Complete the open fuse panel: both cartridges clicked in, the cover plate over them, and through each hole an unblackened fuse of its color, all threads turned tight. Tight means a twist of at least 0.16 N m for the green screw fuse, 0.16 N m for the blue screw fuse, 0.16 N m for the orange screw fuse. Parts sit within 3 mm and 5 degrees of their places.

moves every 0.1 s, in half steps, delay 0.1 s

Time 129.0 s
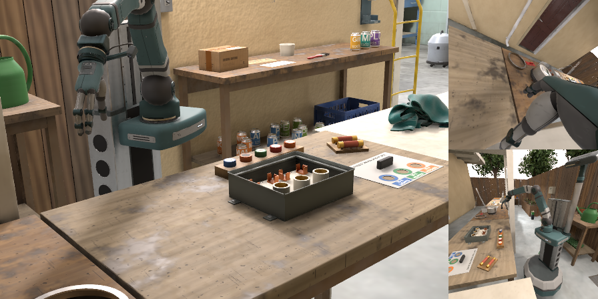C518 R422580547500600500488500401096t515488623i521606624m504606625e433516663

hold
B500500502
B500500507
B500500514
B500500521
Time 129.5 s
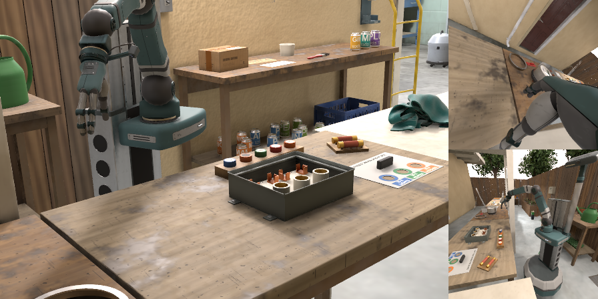C518 R424580547500600500489500401096t515488623i521606624m504606625e433516663

R502500501 B500500527
B500500533
B500500539
B500500545
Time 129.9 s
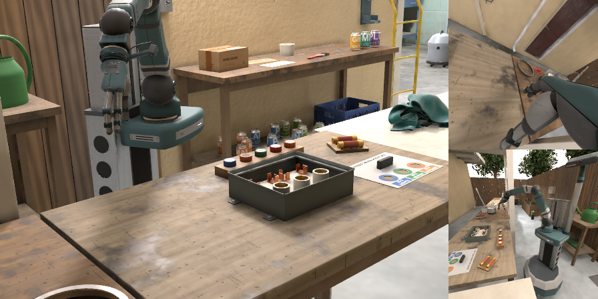C518 R438580548500600500498500400096t515488623i521606624m504606625e437516664

R501500498 B500500551
B500500557
R502500501 B500500561
B500500565
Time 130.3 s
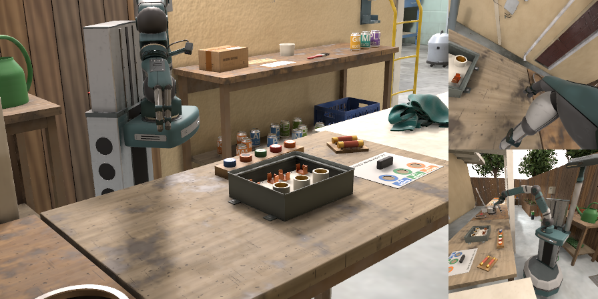C518 R469580553500600500517500401096t515488623i521606624m504606625e446516668

B500500569
B500500572
B500500576
R502500501 B500500578
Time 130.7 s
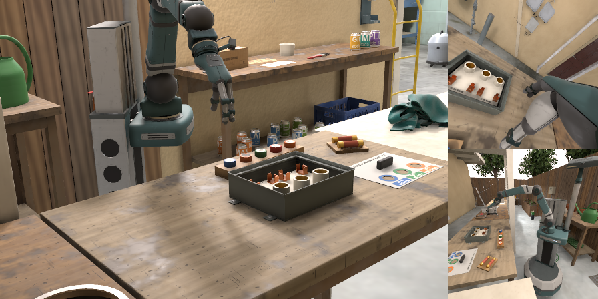C518 R498580565500600500535500406096t515488623i521606624m504606625e452516672

B500500580
B500500581
B500500583
B500500584
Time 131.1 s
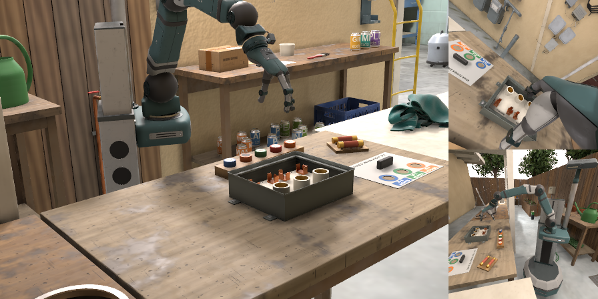C518 R531580587500600500557500418096t515488623i521606624m504606625e461516680

B500500584
B500500583
B500500581
B500500580
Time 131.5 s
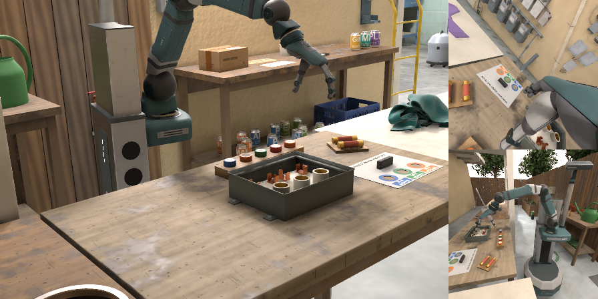C518 R561580622500600500578500438096t515488623i521606624m504606625e468516692

B500500577
B500500575
B500500572
B500500567
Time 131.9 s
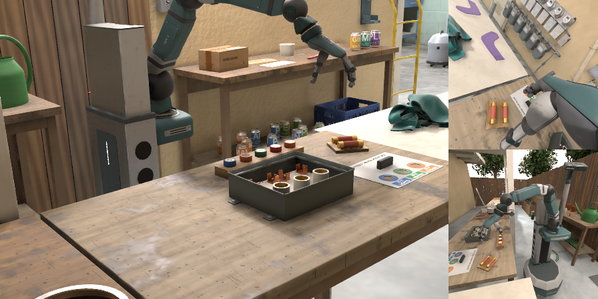C518 R576580652500600500589500455096t515488623i521606624m504606625e470516700

B500500562
R500500500 B500500559
B500500554
B500500548
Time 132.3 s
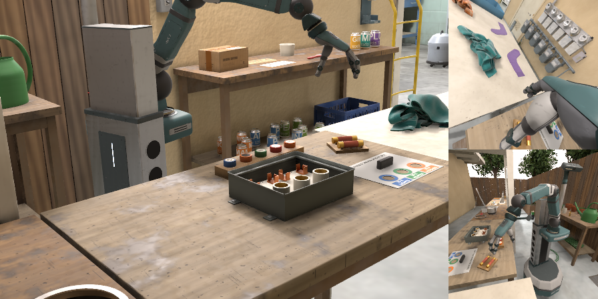C518 R584580682500600500596500473096t515488623i521606624m504606625e471516710

R500500500 B500500542
B500500536
B500500531
R500500500 B500500524
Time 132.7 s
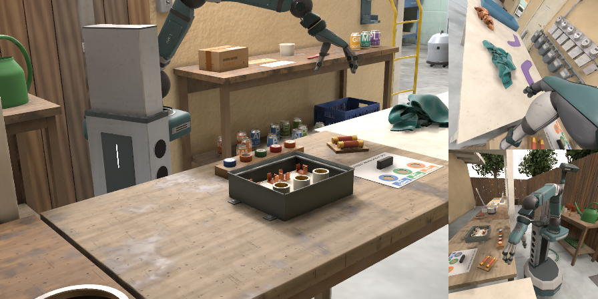C518 R586580702500600500599500485096t515488623i521606624m504606625e471516716

B500500517
R500498497 B500500510
hold
B504500496
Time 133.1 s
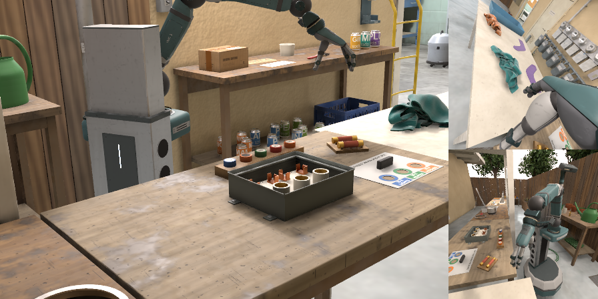C518 R587580709500600500599500489096t515488623i521606624m504606625e470516718

B511500486
B520500475
R502502501 B527499465
R501502498 B534499456
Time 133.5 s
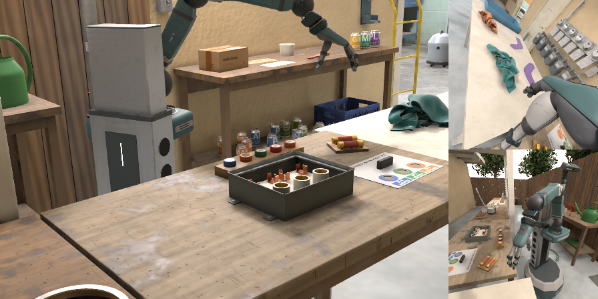C518 R589580706500600500599500484096t515488623i521606624m504606625e473516721

B541498449
B547498442
B551497436
R501500498 B555496431
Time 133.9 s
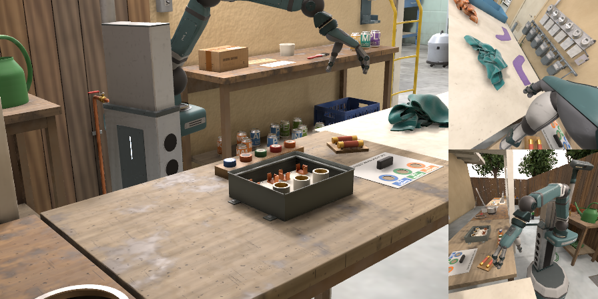C518 R596580695500600500595500468096t515488623i521606624m504606625e483516728

B559496426
B562496425
B564495422
B563495422
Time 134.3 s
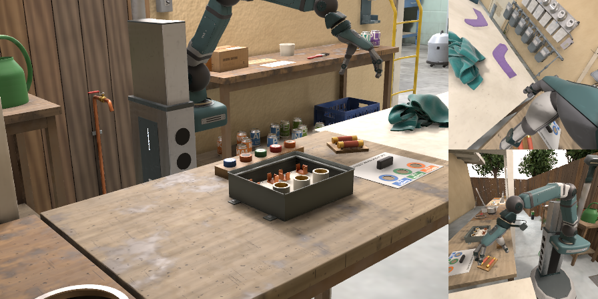C518 R603580678500600500585500447096t515488623i521606624m504606625e500516736

B562495423
B560495426
B558496429
B555496434
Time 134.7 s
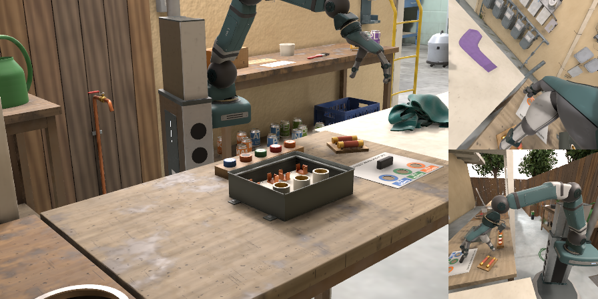C518 R605580658500600500570500428096t515488623i521606624m504606625e520516740

B550497439
B545497445
B538498453
B532498461
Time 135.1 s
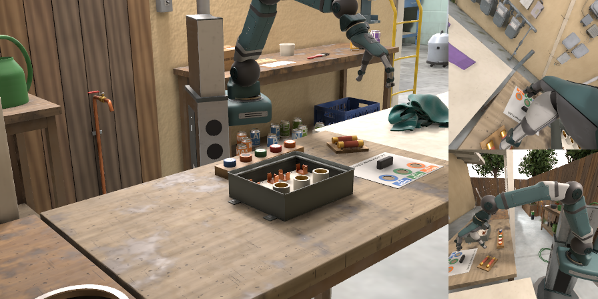C518 R605580644500600500555500417096t515488623i521606624m504606625e536516740

R499500502 B524498471
B516499481
B508499491
R500498500
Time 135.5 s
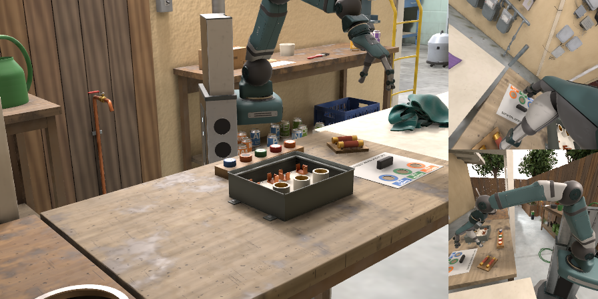C518 R604580638500600500549500413096t515488623i521606624m504606625e544516739

hold
hold
hold
hold
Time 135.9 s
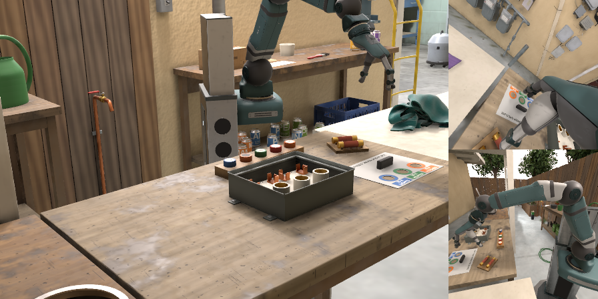C518 R604580638500600500549500413096t515488623i521606624m504606625e545516739

hold
hold
hold
R491514499501508496500t500505501i500495501m500494500 B500500500
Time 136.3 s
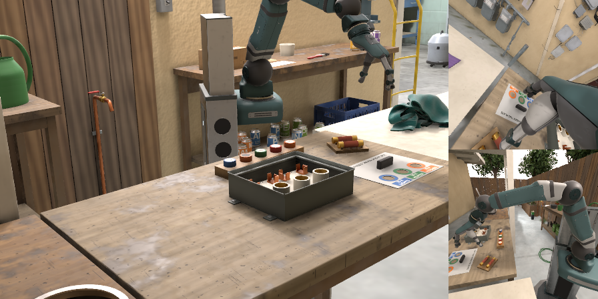C518 R604580638500600500548500413096t515488623i521606624m504606625e545516738

R480532498500516490500t500512501i500488501m500488500
R467552494499524484500i500486501m500488500
R459566492498530479500t500513500i500489500m500488500
R454578492499534474500t500512500i500489500m500488500
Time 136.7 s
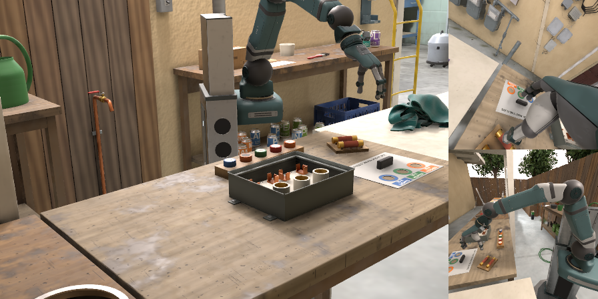C518 R599589637509600499535496407079t515499624i521592626m504595625e543516739

R450584491500538473500t500513500i500489500m500488500
R451580492499534474500t500513500i500489500m500488500
R460568494498526479500t500511500i500489500m500488500
R471548496498518486500t500510500i500495500m500490500
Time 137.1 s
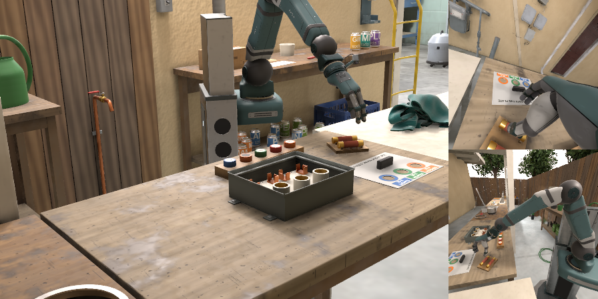C518 R590606635527596493509491401051t515514624i521579626m504580625e540516738

R481530496499512492500t500502500i500494500m500495500
R490518497499506494500t500502500i500496500m500497500
R494510498500504497500t500501500
R496504499t501512498i500492498m500495499
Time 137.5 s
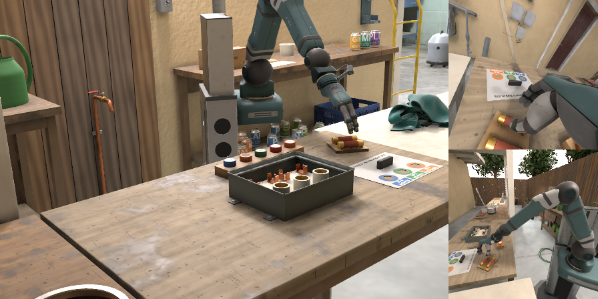C518 R587612635533594490500489401038t515520624i521572626m504572625e540517736

R497502500t500504499i500496499m500498499
Rt499500500i500501500m500501500
Rt499496501m500502501
hold
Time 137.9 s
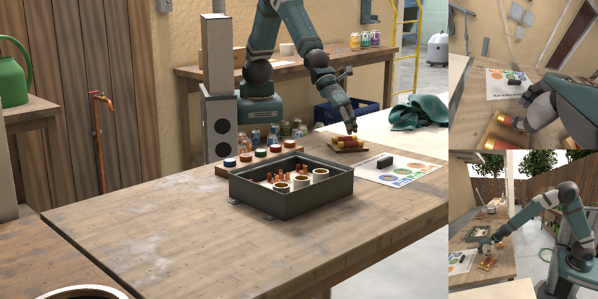C518 R587613635533594490499489401031t515524624i521569625m504571625e540517736

hold
R500514500
R500530500
R499538502
R499540502
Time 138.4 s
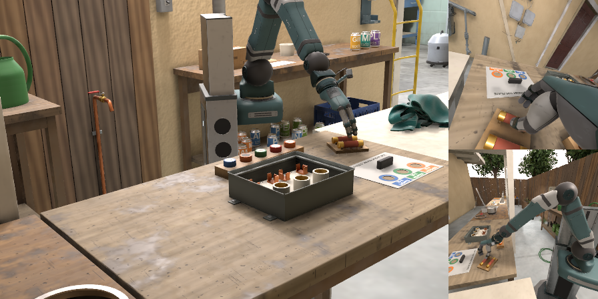C518 R586616635533594490499490401034t515522624i521571625m504572626e541518734

R500532500
R500526500
R499514502
R499504502
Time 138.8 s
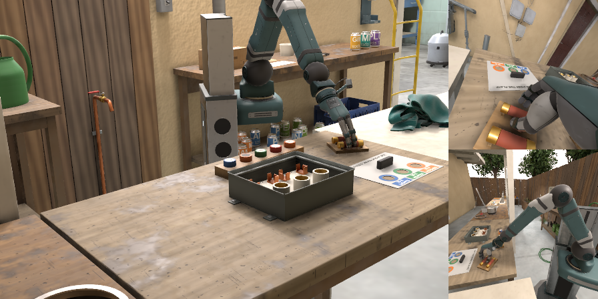C518 R586623635533594490499489401034t515522624i521571625m504572626e542520730

hold
hold
Rt500506500i500495500m500494500
hold
Ri500495500m500494500
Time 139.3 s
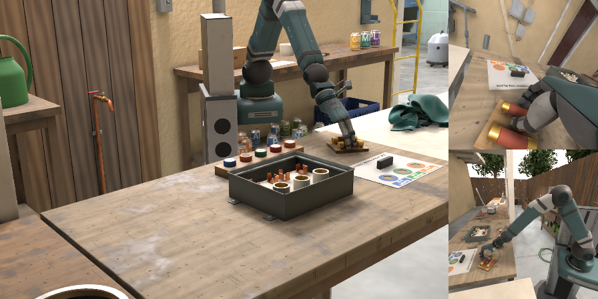C518 R586624635533594490499490401029t515525624i521569625m504569626e542520730

Rt500505500i500495500m500494500
Rt500504500i500495500m500494500
Rt500504500i500495500m500494499
Rt500499500i500495500m500499499
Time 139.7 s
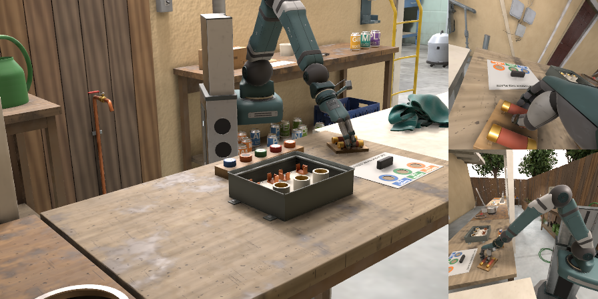C518 R586624635533594490499489401019t515529625i521563625m504563626e542520730

Ri500495500m500500499
Rt500504499i500499500m500497499
Rt501509498i500498499m500495499
Rt501512497i500497498
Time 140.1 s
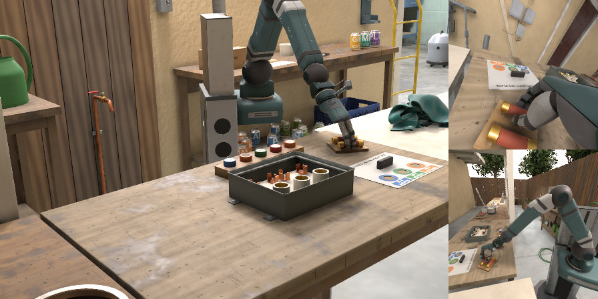C518 R586624635533594490499489401018t515529625i521560626m504563626e542520730

Ri500496498
Rt501509498m500495498
hold
Ri499495499
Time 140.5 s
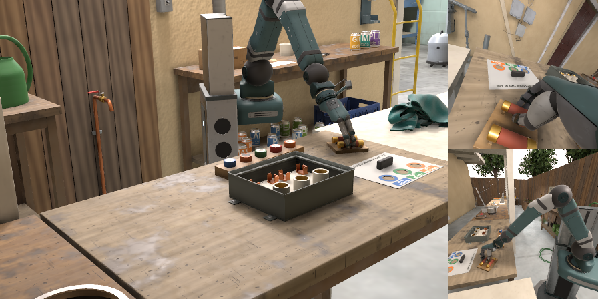C518 R586624635533594490499489401016t515530624i521561625m504563626e542520730

hold
hold
R500476500
R500450500
R500424500
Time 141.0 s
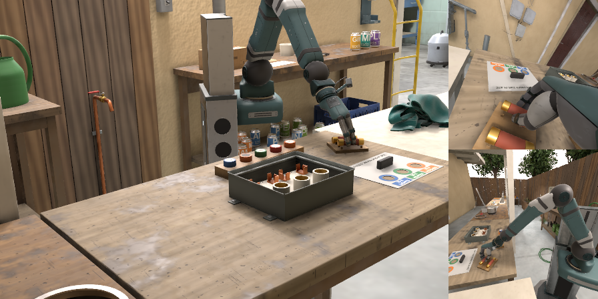C518 R586620635533594490499490401016t516530625i521561625m504562626e542519731

R497408498
R489402487495498504500
R478410472487496508500
R465440453479492512500
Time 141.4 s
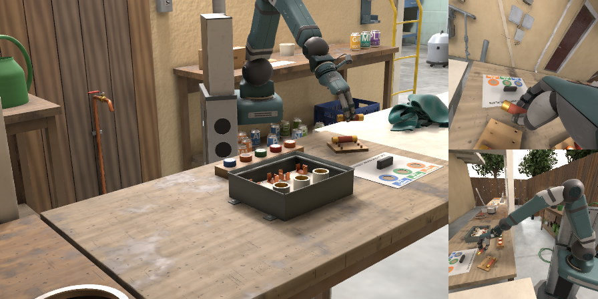C518 R585601633531594487501486401016t516530625i521561625m504562626e538515740

R456472438473490517500t499509498
R450490432472492519500
R449498434470492521500
R449500434471492523500
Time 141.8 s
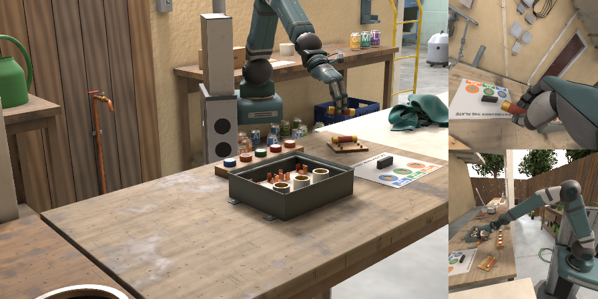C518 R575594619521593471510468406016t515530625i521560625m504562626e536515738

R449502434472494525500
R447502430476494527500
R447502427481494530500
R443502425487494532500
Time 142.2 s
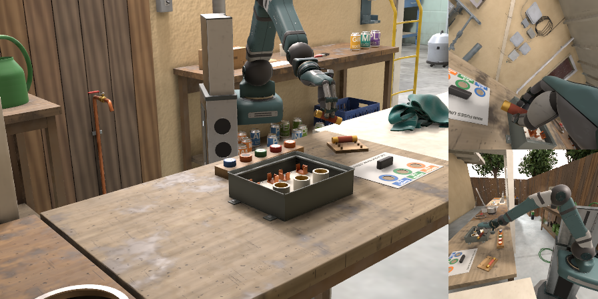C518 R561595601502588453525454415016t515530625i521560625m504562626e535521726

R443500422488494533500
R441500421492494536500
R443502422494492535500
R445508426495492534500
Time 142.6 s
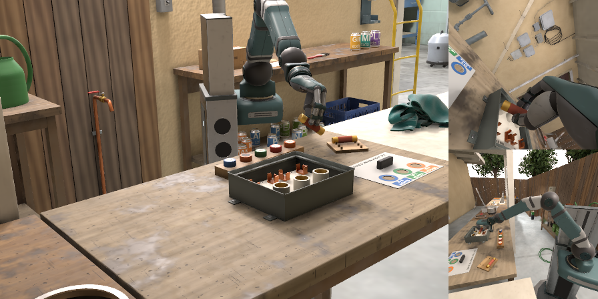C518 R549595585484584448540457419016t515530625i521560625m504562626e533527718

R449518431495494531500
R465530453496496522500
R482536477497498510500
R493526493
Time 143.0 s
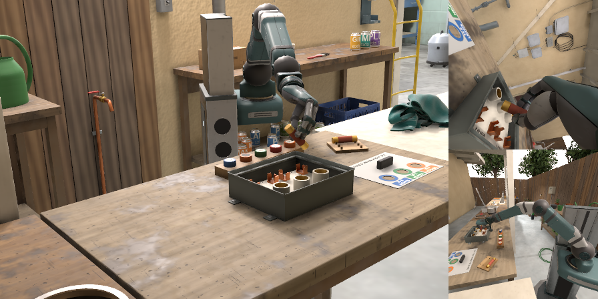C518 R540600573471578445551464422016t515530625i521560625m504562626e531538707

R498514499499500502500
R502508501
R502504501
hold
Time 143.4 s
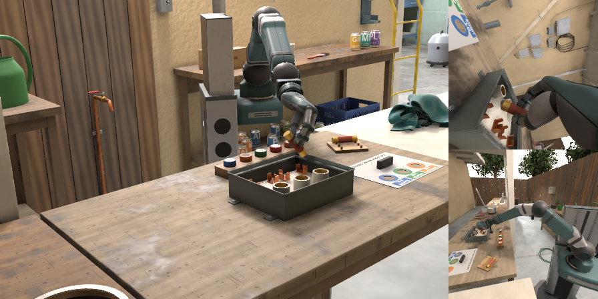C518 R539603572470577444552464422016t515530625i521560625m504562626e531540705

Rt499509497m501497499
hold
hold
R502512501500498503500
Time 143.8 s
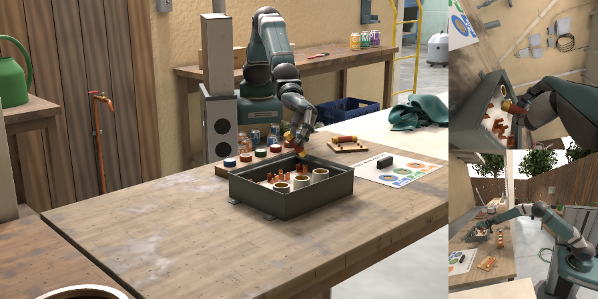C518 R539603572470577444552464422016t515530624i521560625m505562626e531540705

R502526501501498506500
R502532501501498506500
R500530500501498506500
R497530498
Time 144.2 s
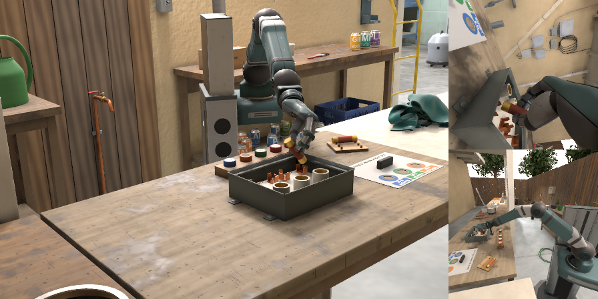C518 R540608572468577444554467423016t515530624i521560625m505562626e531542704

R496530492500500503500
R495528489
R495526487499500502500
R495524489499500502500
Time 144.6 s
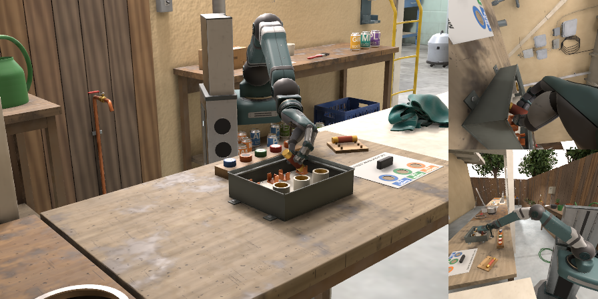C518 R539614570467576444555468423016t513530624i521560625m505563626e531546702

R497522490499500502500t503509498
R499512494
hold
hold
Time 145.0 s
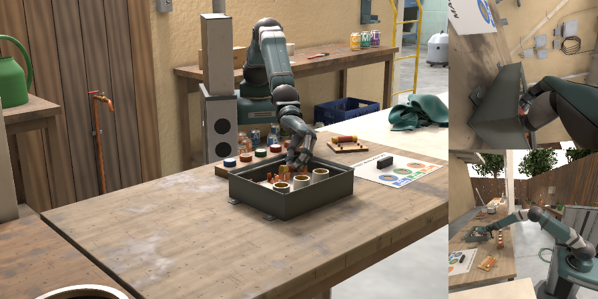C518 R538617569466575444555468423015t512530624i521560625m505561626e531549699

Rt503507499i500496499m500499500
R501500498t501502500i500499500
R501492498t500499500i500501500m500501500
R500482500501502498500t500497500i500503500m500503500
R498476499509506491500t500496500i500505500m500505500
R497476498517510483500i500506500m500506500
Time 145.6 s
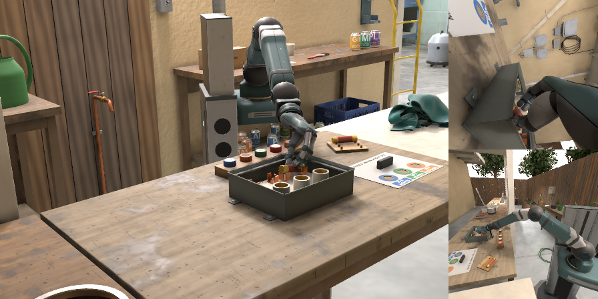C518 R538615569467577445554468422020t512528624i521562625m505563626e531548700

R496482495521514478500t501499500
R496490495521514478500t502501500
R498494496520514480500t502501500
R498494496516514482500
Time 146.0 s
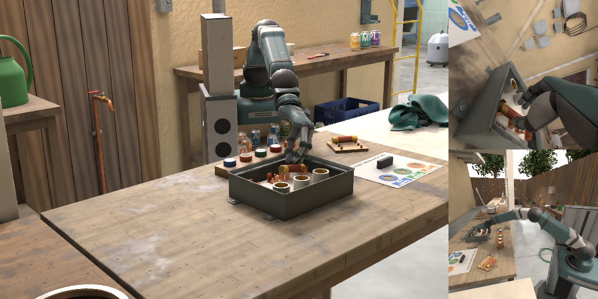C518 R538612568475589461541473413026t513526624i521567625m505568626e530550699

R498496499510508490500t501500500
Rt501500500
hold
hold
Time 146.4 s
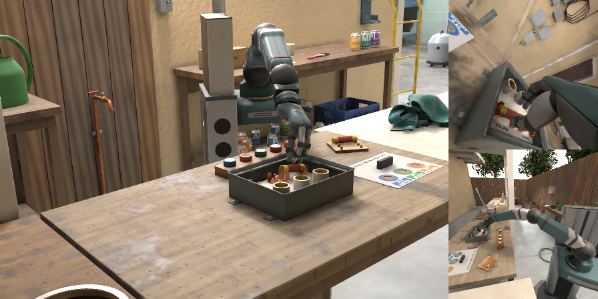C518 R538612568479592467535476410026t515526624i521567625m505568626e530553697

Rt500505500i500495500m499494500
hold
Rt500505500i500495500m500494500
Rt500504500i500494500m500494500
Rt500504500i500494500m500494500
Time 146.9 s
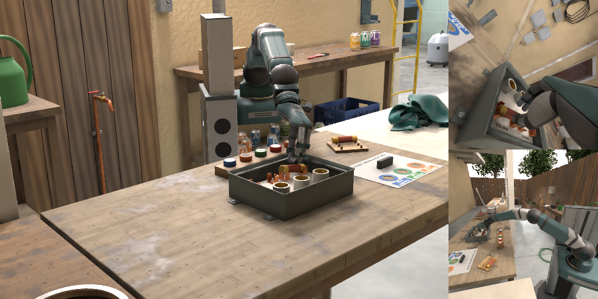C518 R538612568479592467535476410016t515531624i521562626m504562626e530553697

Rt500504500i500494500m500494500
Rt500505500i500494500m500494500
Rt500505500i500494500m500494500
R500502500t500505500i500495500
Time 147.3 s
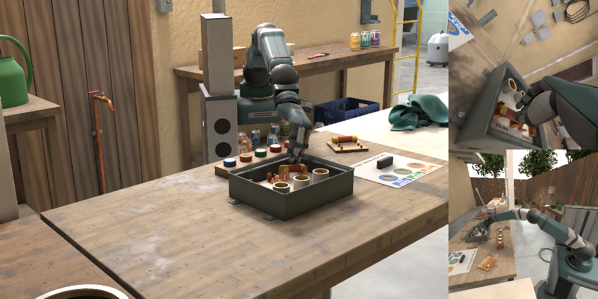C518 R538612568479592467535476410003t515536625i521555626m504554626e530553697

R500508500t500505500m500497499
R500512500i500498499
R500514500t501512495i499491496m500495497
R500512500t503525489i499483492m501492496
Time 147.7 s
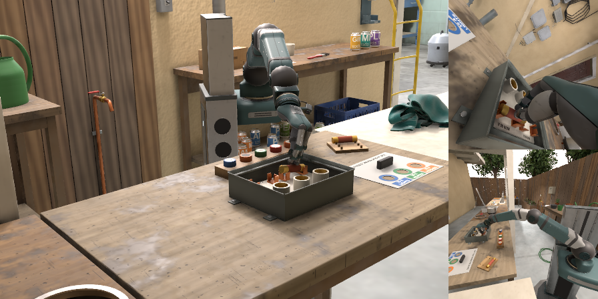C518 R538613568479592467535476410000t515540625i521551626m504550625e530553697

R498512499t507541474i497472483m501486492
R500514497t508543471i498470481m501486491
R501520496t509543471
R502526497t508538476i497472484m500487493
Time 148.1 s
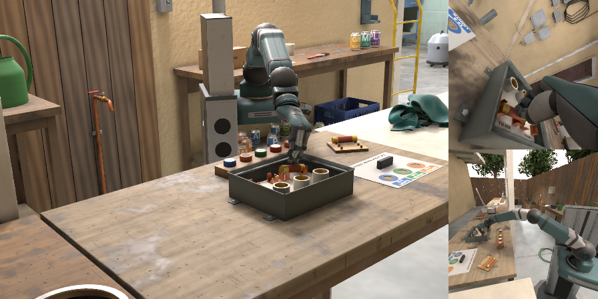C518 R537614569479592467535475410000t514544623i521549625m505547624e530553697

R502532497t507533480i497475486m500489494
R502534497503500500500t506530483i497479488m500491495
R500536497t504519492i498487494m500495497
R501538496t507532482i497478488m500490494
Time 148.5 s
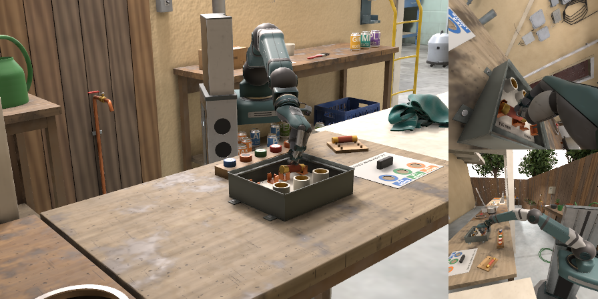C518 R537614569479592466535474410000t514544623i521548625m506548625e530553697

R502540497t506531483i496477488m499487494
Rt505527487i495480490m501490495
R501540496t506522490i497483492m502493497
Rt505517493i498486494m502495497
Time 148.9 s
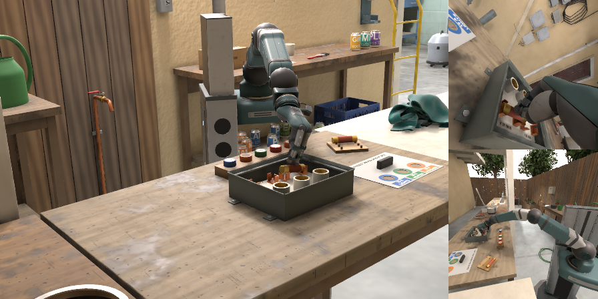C518 R537614569479592466535474410000t512545623i522548625m502547624e530553697

Rt504512495i498490495m502496498
Rt503497502i500503501m502503501
Rt504506499i500496498m501499499
Rt505514495i499490495m501495497
